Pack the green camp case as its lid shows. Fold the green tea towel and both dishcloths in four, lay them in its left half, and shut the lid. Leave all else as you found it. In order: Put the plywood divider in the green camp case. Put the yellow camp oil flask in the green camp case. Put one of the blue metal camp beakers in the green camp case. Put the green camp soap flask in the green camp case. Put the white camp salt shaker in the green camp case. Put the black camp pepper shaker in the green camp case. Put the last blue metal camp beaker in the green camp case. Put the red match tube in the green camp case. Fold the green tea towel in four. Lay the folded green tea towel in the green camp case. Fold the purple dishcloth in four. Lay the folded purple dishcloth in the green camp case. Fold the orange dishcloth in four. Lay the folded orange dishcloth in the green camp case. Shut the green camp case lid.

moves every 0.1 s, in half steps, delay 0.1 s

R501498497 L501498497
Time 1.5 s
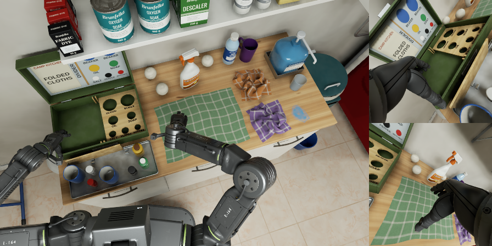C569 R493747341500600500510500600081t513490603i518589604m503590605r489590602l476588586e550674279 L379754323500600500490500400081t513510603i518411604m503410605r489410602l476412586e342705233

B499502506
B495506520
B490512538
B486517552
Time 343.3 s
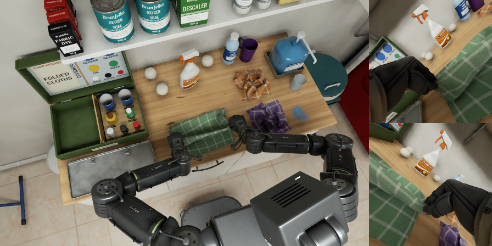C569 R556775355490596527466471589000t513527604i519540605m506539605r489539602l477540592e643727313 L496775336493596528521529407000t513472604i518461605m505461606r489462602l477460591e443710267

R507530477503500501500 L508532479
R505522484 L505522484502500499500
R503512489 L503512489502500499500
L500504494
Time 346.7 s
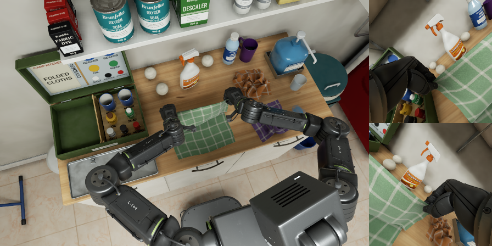C569 R549751379490596526465472590000t513527604i519540605m506539605r489539602l477540592e635717326 L488751361494596527522528406000t513472604i518461605m505461606r489462602l477460591e443695276

R483492556e466488519 L481494557
R485498549e468490517 L485498551
R490500539 L488498540
R492500528 L492498526
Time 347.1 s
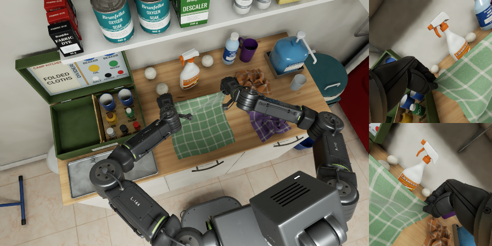C569 R545750390490596525465473590000t513527604i519540605m506539605r489539602l477540592e629714329 L485750371494596527522527406000t513472604i518461605m505461606r489462602l477460591e446694280

R496498514 L496498514
hold
hold
hold
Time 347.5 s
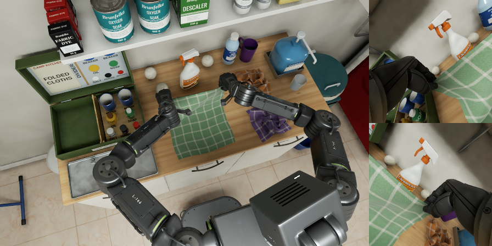C569 R544750394490596525465473590000t513527604i519540605m506539605r489539602l477540592e626714330 L484750375494596527522528406000t513472604i518461605m505461606r489462602l477460591e447694282

hold
hold
hold
hold
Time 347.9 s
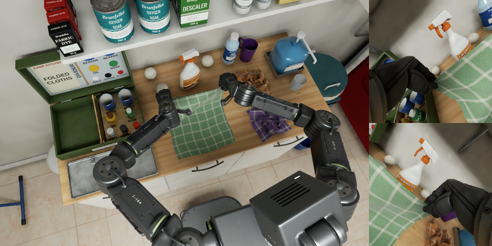C569 R544750394490596525465473590000t513527604i519540605m506539605r489539602l477540592e626714330 L484750375494596527522528406000t513472604i518461605m505461606r489462602l477460591e447694282

L499498496
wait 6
R501498502 L499496503
R499496504 L497494509
R498496507 L495492516498500501500
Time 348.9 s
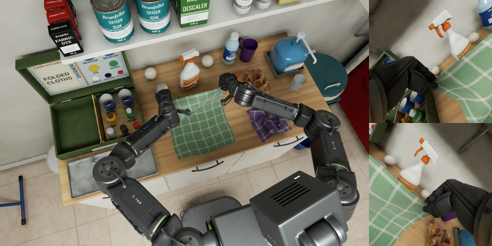C569 R544750394490596525465473590000t513527604i519540605m506539605r489539602l477540592e626714330 L484750375494596527522528406000t513472604i518461605m505461606r489462602l477460591e447694282

R498496507501500502500 L492490520
R499496509 L492488520
R499496509 L493490517
L494492513
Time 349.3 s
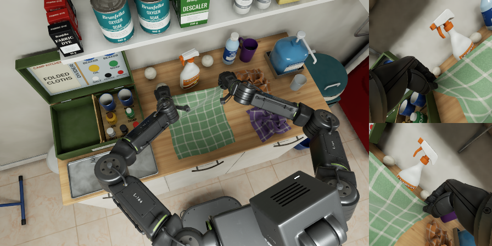C569 R543749395490596525465473590000t513527604i519540605m506539605r489539602l477540592e625714331 L482748379494596526522527406000t513472604i518461605m505461606r489462602l477460591e449693284

R499496503 L494494508
L497494505
hold
hold
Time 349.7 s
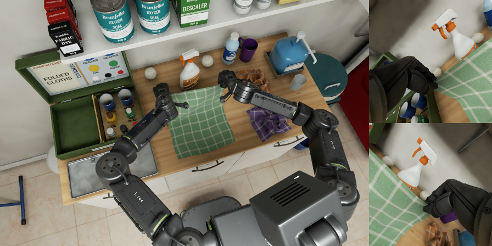C569 R543749397490596526465472590000t513527604i519540605m506538605r489539602l477540592e625714331 L481747381494596526522527406000t513472604i518461605m505461606r489462602l477460591e449693285

hold
hold
R503506495507500502500 L503510491507500502500e499506498
R504514492514500504500 L505522484514500504500
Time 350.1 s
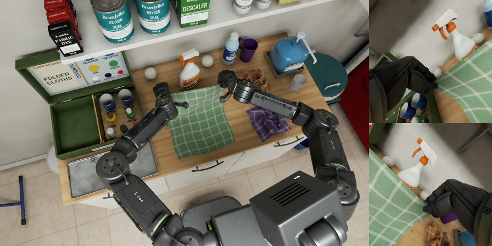C569 R543749397490596526465472590000t513527604i519540605m506538605r489539602l477540592e625714331 L481747381494596527522527406000t513472604i518461605m505461606r489462602l477460591e450693285

R506522485519500506500 L510534472521500506500
R508526479522500510500 L513538462525500506500
R512526467520500508500 L514536453523500505500
R513522456517500507500m499492496 L517528448518500503500
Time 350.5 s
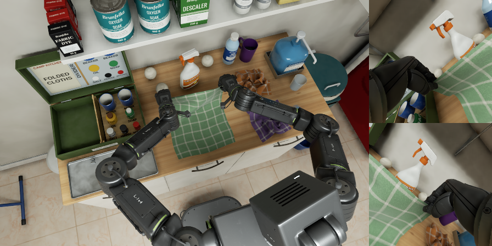C569 R544753395486592536467461586000t513527604i519540605m506538605r489539602l477540592e627718328 L483753377490592538521539410000t513472604i518461605m505461606r489462602l477460591e448698282

R515520451512500504500 L516522446513500502500
R515520449509500503500e525518475 L518520446511500501500e489522474
R515522449509498503500e526516477 L517520444509502501500
R517522448508498504500t503528488 L518522446509502501500
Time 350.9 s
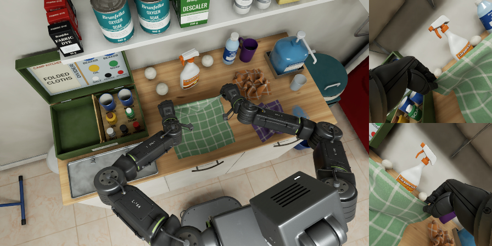C569 R546757387483589543468454583000t513527604i519540605m503537605r489539602l477540592e632723323 L486757368489588546520547414000t513472604i518461605m505461606r489462602l477460591e446704276

R516524446508496504500 L516524446507504502500
R516524446507496502500 L516524446507504502500
R516526446507496502500 L514526447507504502500
R517526448507496502500 L514528447507504502500e496520476
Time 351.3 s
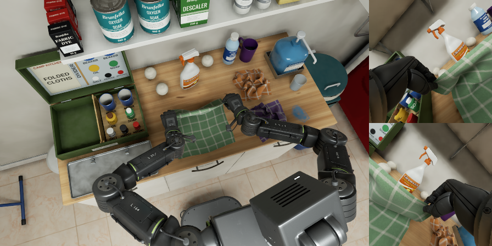C569 R549761378481586547467449580000t513528604i519540605m502537605r489539602l477540592e637726318 L488761359489586550518551416000t513472604i518461605m505461606r489462602l477460591e444708271

R517528450 L515530449e498518480
R515530451503496501500 L515530451504502501500e498516482
R515532451503496501500 L515532451502504499500
R515532451 L513530451502504499500
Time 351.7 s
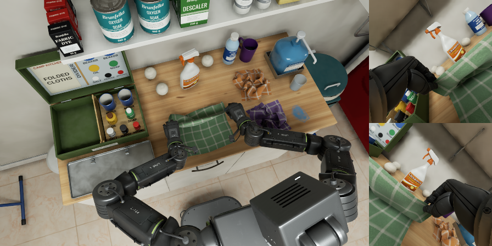C569 R552766369479585549466447577000t513528604i519540605m502537605r489539602l477540592e642729312 L491766351490584553516554417000t513472604i518461605m505461606r489462602l477460591e443712267

R516534453 L513532451
R514534453501496502500 L513534451503504501500
R515534455e514508479 L512534454
R515536455e512508479 L513536456
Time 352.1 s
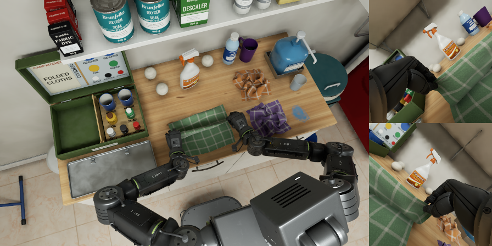C569 R554772361477584549465446576000t513528604i519540605m502537605r489539602l477540592e645731307 L493772342491584554514555417000t513472604i518461605m505461606r489462602l477460591e443715263

R515538455 L513536458
R513538458 L513536458
R511536463 L512534460
R510532465 L512530465e506514494
